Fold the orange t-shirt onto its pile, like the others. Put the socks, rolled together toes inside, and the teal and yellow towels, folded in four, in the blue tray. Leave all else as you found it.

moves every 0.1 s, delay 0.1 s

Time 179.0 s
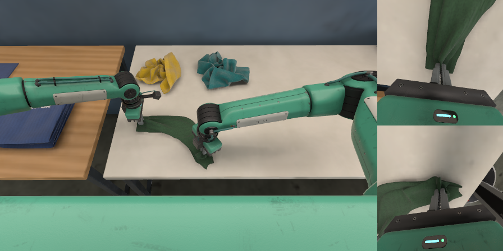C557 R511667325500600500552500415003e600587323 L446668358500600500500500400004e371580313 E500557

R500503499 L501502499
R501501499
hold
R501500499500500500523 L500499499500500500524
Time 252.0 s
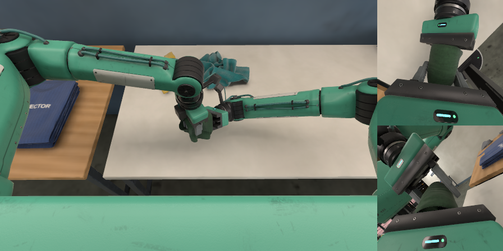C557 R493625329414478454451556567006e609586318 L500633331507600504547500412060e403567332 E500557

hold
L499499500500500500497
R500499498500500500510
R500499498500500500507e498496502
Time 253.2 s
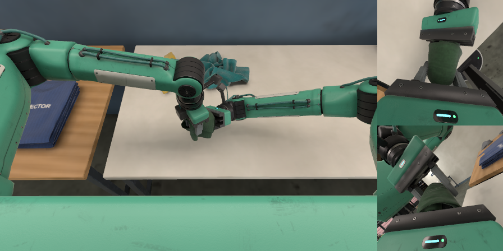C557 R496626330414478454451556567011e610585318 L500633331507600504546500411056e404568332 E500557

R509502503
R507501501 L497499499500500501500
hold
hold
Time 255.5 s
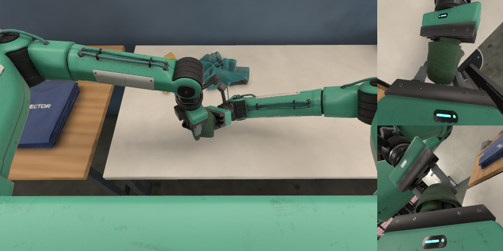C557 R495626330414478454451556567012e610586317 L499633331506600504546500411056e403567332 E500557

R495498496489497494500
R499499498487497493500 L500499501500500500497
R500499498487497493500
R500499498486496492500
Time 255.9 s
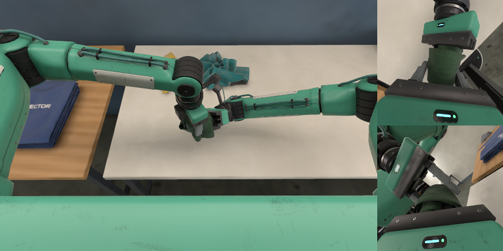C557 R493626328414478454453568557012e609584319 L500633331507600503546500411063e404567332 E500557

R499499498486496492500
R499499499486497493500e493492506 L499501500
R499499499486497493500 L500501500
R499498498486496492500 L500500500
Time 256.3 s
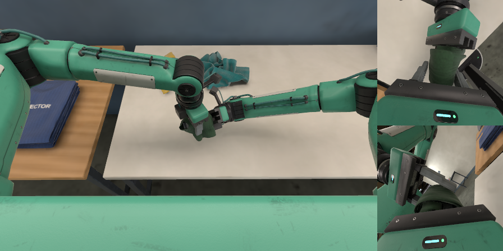C557 R493626328414478454459583538012e607581321 L500633331507600503546500411062e404568332 E500557

R500499498487496492500 L500500500501500500503
R500499499487497493500
R499498499486497493500
R499499498486496493500 L500499499
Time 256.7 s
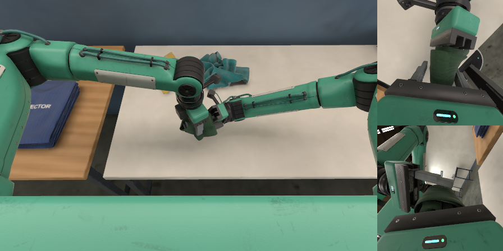C557 R493626328414478454467593518013e605578322 L500633332507600504546500411065e404568332 E500557

R500499499487496493500e497499502
R500500499492498495500
hold
hold
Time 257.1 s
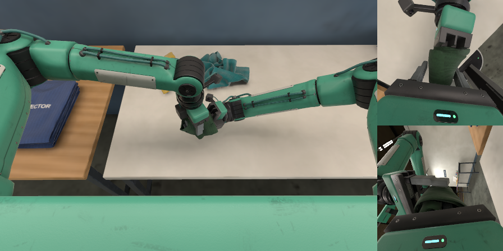C557 R493626328414478454476597500013e604577323 L500633332507600504546500411065e404567332 E500557

hold
R500499499500500500508
hold
hold
R499499499
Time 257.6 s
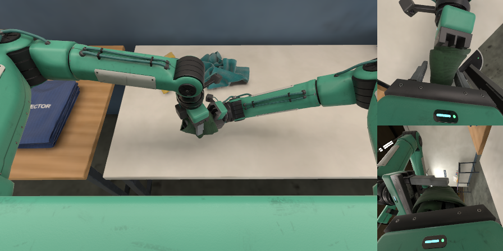C557 R493626328414478454476597499020e604577323 L500633332507600504546500411065e404567332 E500557

R499499499500500500490
hold
hold
hold
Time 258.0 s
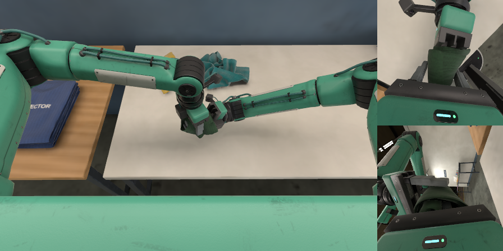C557 R493626328414478454476597499010e604577323 L500633332507600504546500411065e404568332 E500557

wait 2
L500499498500500500497
L500499498500500500496
L500500498
L500500499500499500497
L500499499
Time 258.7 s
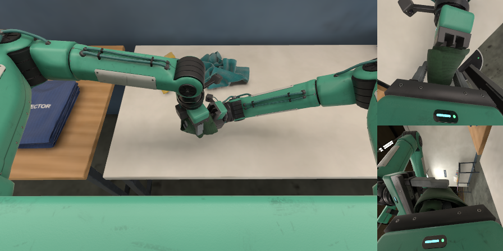C557 R493626328414478454476597499010e604577323 L500633331507600504546500411061e404568333 E500557

L500499499500500500497
hold
L499499499500500500497
hold
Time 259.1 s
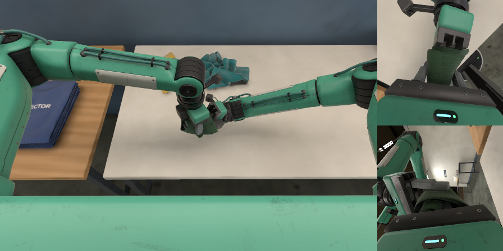C557 R493626328414478454476597499010e604577323 L501633331507600504546500411055e404568333 E500557

L499499500500500500497
hold
L500499499500500500497
hold
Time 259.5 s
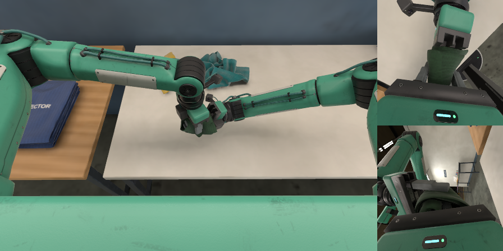C557 R493626328414478454476597499010e604577323 L501633331507600503546500411050e404568333 E500557

R503500500
R506501501 L499499500
R507501502
R507501502 L499499500501500500497
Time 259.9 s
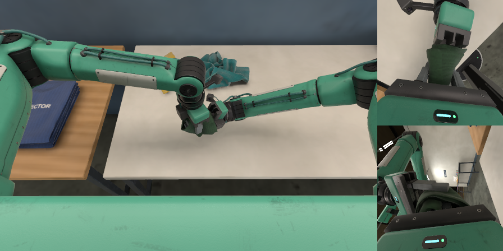C557 R494626329414478454476597499010e605577323 L501633331507600503546500411048e404568333 E500557

R507501503 L499499499501500500496
R506501502
R504500501
hold
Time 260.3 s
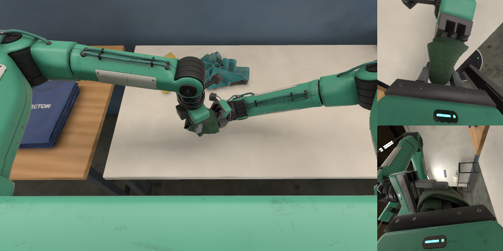C557 R497627330414478454476597499010e606577322 L501633331507600504546500411044e404568333 E500557

hold
hold
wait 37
R500499499500500500511
hold
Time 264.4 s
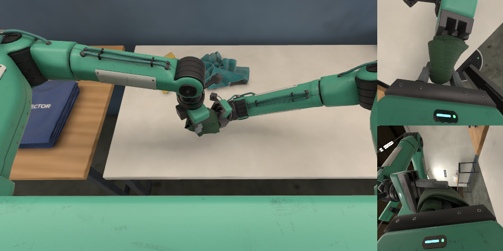C557 R498627331414478454476597499010e606577322 L501633331507600504546500411044e404568333 E500557

hold
L500499499
R500500499
R503500500e502504498
R505500502e504508496
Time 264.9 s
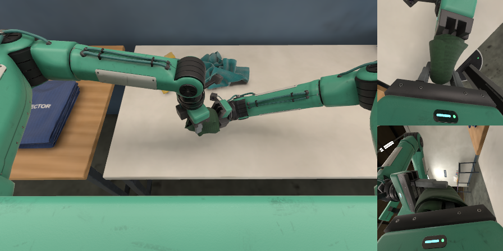C557 R498627331414478454476597499020e606577322 L501633331507600504546500411044e404568333 E500557

R506501502e505508495
R505501502e503506497
hold
hold
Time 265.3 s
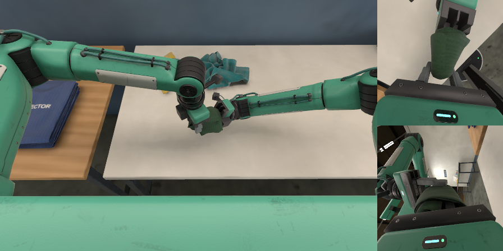C557 R500627332414478454476597499020e608579320 L501633331507600504546500411044e404568333 E500557

hold
hold
L500499498500500500497
L500499497
L500499498500500500497
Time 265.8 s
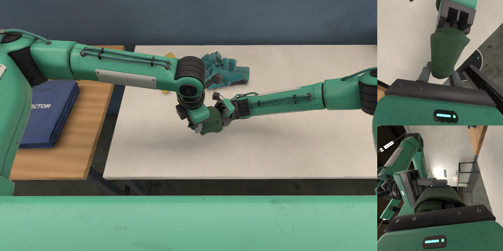C557 R500627332414478454476597499020e608580320 L501633331507600504546500411041e404568333 E500557

hold
L500500498500500500497
hold
L500499498500500500497
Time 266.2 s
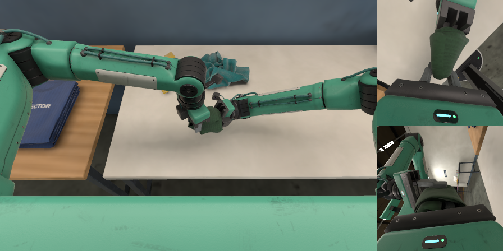C557 R500627332414478454476597499020e608580320 L501633331507600504546500411036e405568333 E500557

hold
L500499498500500499497
hold
R501499501 L500499498500501500497
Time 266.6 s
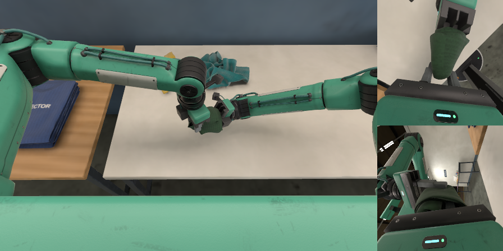C557 R500627332414478454476597499020e608580320 L501633331507600504547501412033e405568333 E500557

R503500502
R504500502 L500499498499500500497
R504500503
R505501503 L498499497499500500497
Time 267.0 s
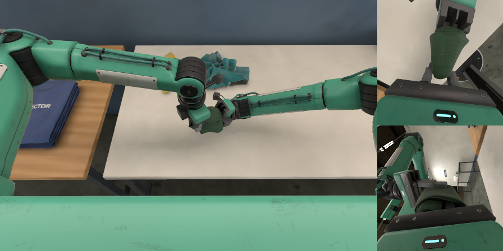C557 R501627332414478454476597499020e609579320 L501633331507600504546501411032e405568333 E500557

R506501503
R506501503 L498499497500500500497
R505501503 L499499497500500500497
R503500503 L499499497499500500497
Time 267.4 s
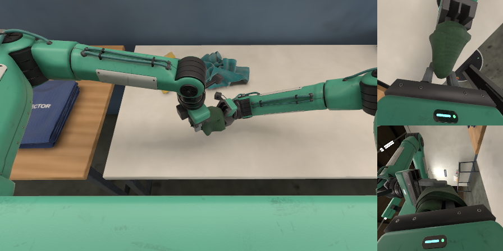C557 R503628333414478454475597499020e609580320 L501633331507600504546501411030e405568333 E500557

hold
L499499497499500500497
hold
L499500497500500500497
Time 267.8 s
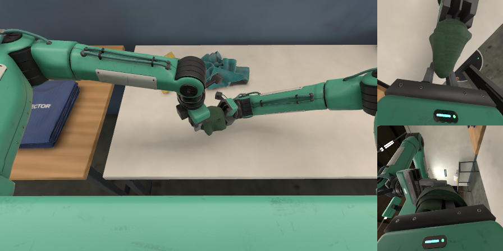C557 R503628333414478453475597499020e609580320 L501633331507600504547501412027e405568333 E500557

L499500497500500500528
hold
L500499498
hold
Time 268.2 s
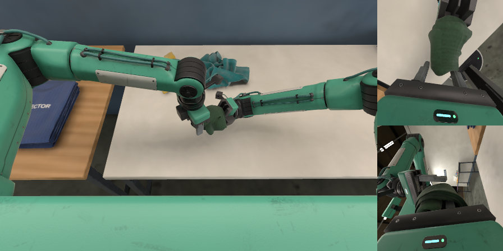C557 R504628334414478454476597499021e609579320 L501633331507600504547501412055e405568333 E500557

hold
L499499499
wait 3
R500500499500500500490 L497499499500500500505
L488495496
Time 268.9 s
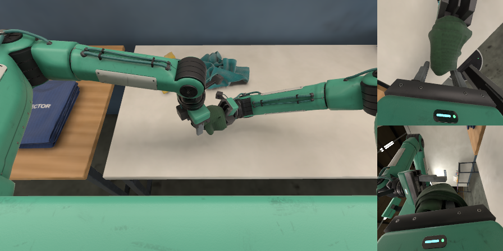C557 R504628334414478454476597499021e610579320 L501633331507600504547501412055e405568333 E500557

R499499498500500500494 L477490493500500500511
R498498498500500500495 L471487492
R498498499501500500500 L472488493499500499500
R498496503505501501500 L481491496495495498500
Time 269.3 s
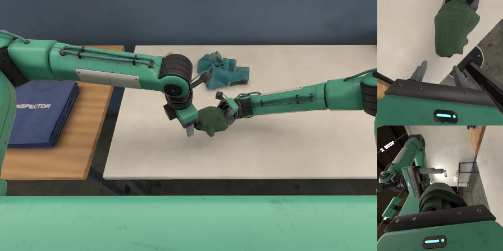C557 R504628334414478454475597499007e610580320 L491629329507600504547500412066e396566330 E500557

R498494506509503502500 L490494499490490496500
R498493508512503502500 L494495501487488495500
R497492507512503502500 L494495502487488495500e485504492
R496491507512503503500 L494494501487488495500
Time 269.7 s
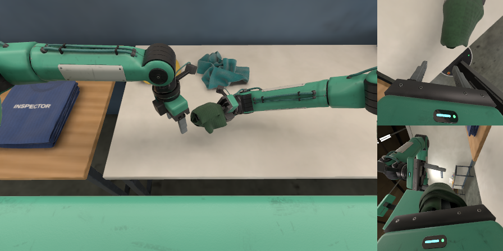C557 R503626337413482454473595513007e610578319 L487626329513599490558484420066e387567326 E500557

R496492507511503503500 L494494500487487496500
R496493507511503503500 L494494501488487496500
R496492507512504503500 L495494502488488495500
R497492507512504502500 L495494502487488495500
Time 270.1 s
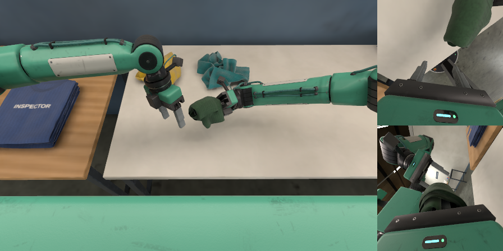C557 R501623340411485456470590531007e611577319 L484624330523594475570467437066e382569322 E500557

R497492507511503502500 L495494501487488495500
R497492507511503503500 L494494501488488495500
R497492507512503503500 L495494502488488495500
R497492508512503502500 L495494502487487495500
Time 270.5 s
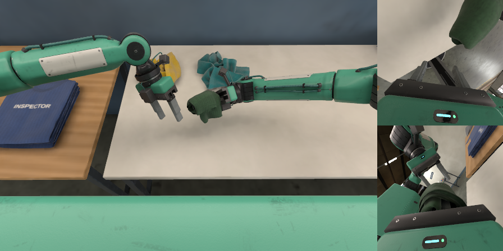C557 R500620344410489458469583547007e612576319 L482621331535586463577451459066e376573318 E500557

R497492508512503502500 L495493502487487495500
R497492507511503503500 L494493503488488495500
R496492507511503503500 L495493502488488495500
R496492507512504503500 L495493503487488495500
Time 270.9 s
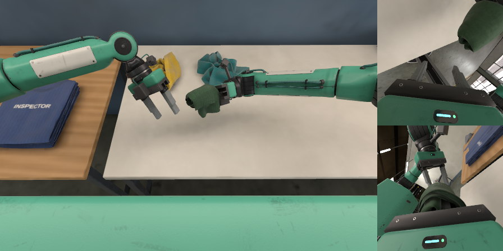C557 R499616348408493460468572562007e613575319 L480619332549575456578440484066e371577314 E500557

R497492508512504503500e498497502 L495493503487488495500
R497492508511503503500 L496493503488487495500
R497492507511503502500 L495493503488487495500e491504490
R497492507512503502500 L494493504487488495500
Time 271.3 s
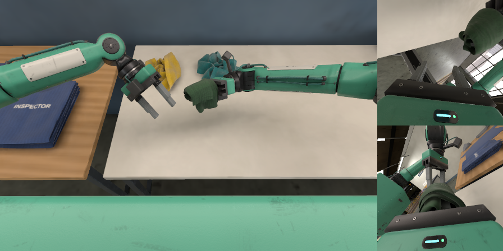C557 R497613351407496464469559575007e613574319 L478616334563562453574434511066e366580309 E500557

R497491507512503503500 L495493504487488495500
R497492508511503503500 L496493504487488495500
R497492508511503503500 L495492504488488495500
R497492508512504503500 L495493504488487495500
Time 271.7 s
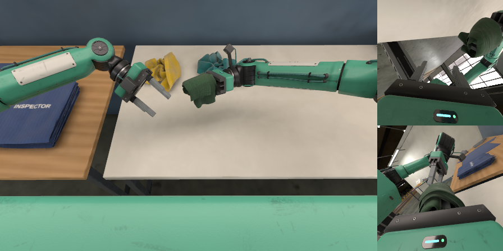C557 R496610355405498468470544585007e613573319 L476613336575548455565434537066e362582304 E500557

R497492507512504502500 L495493504488487495500
R497491507511503502500 L495492505487488495500
R497491508511503503500 L495492505487488495500
R497492508512503503500 L494493506488488495500
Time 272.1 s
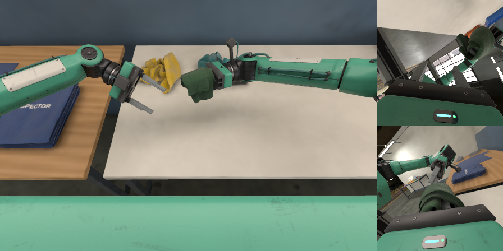C557 R494607359404500472473527592007e614573318 L474610339586534462551439561066e358584298 E500557

R498492507512503503500 L494493505488488495500
R498491507512504503500 L494493505488488495500
R498492507512503503500 L496495505487488495500e494511486
R499495504514502503500 L500500505488488496500e498518487
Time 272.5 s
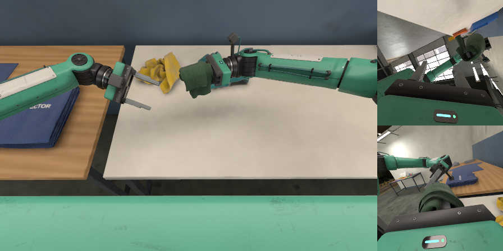C557 R493604363403500477477509597007e614574318 L471608342594522473534449579066e354586291 E500557

R499498501516501504500 L504506504489488496500e501522488
R500499499517500504500 L506509504489489496500e502522488
R501499499517500504500 L507509503489489495500e503521489
R501499499517500504500 L507509503489489495500e504522488
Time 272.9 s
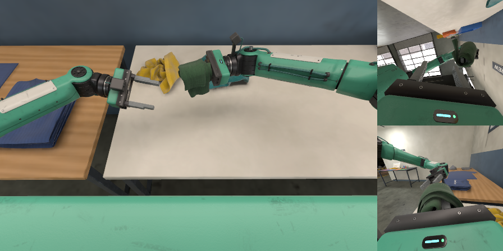C557 R493603364403500478478485596007e614577318 L473610344598513487517463591066e353594285 E500557

R501499499517500504500 L506510504489489496500e505524487
R501499499517500504500 L505510504489489496500e505523487
R501499499517500504500 L505510504489489496500e505522487
R500499498517500504500 L506510504489489496500e506521487
